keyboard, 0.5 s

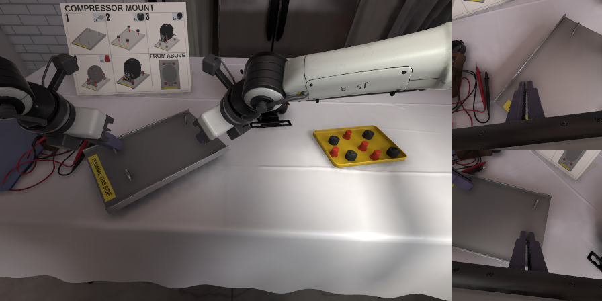R -55 345 414, -44 77 47, 72 -2 70, 6. L -265 346 383, 7 84 53, 99 1 -14, 5. Base. Head 3 44. Camera 1168, 0 69 72, 100 0 0

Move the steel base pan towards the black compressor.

R> d27 s61 e4 x5 L> d45 w52 e20 x5
